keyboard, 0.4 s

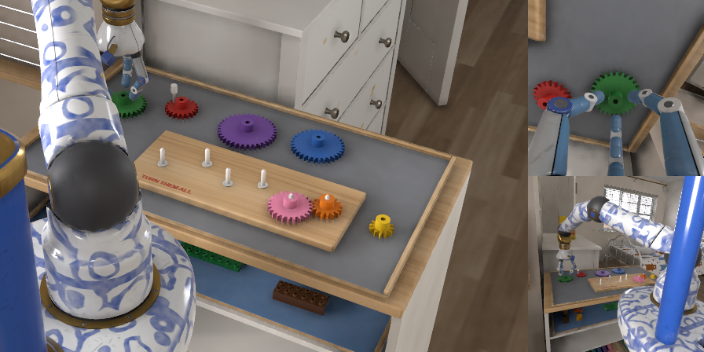R -230 912 1461, -1 100 -1, -81 0 59, 40, tips 0 -28 146, 24 14 146, -25 14 146. Base. Camera 963, 3 61 80, 100 -5 0

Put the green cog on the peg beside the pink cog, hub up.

> d1 f10 x7 thumb 0 4 0 index -3 -2 0 middle 4 -2 0
